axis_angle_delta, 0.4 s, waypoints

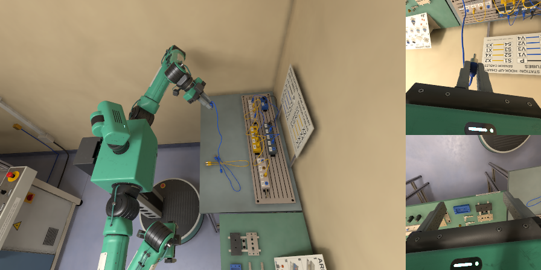R 298 -386 372, 0 0 -100, 0 100 0, 110. L 474 161 578, 63 -29 -72, 42 91 1, 14. Base. Camera 527 -484 1298, -10 55 -83, 99 0 -12

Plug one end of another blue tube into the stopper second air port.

right position: 0.0 0.0 0.0
left position: 1.2 6.8 4.9; rotation: -0.20 -0.63 0.75 13.5; gripper: 0.0
base: 0.0 0.0 0.0
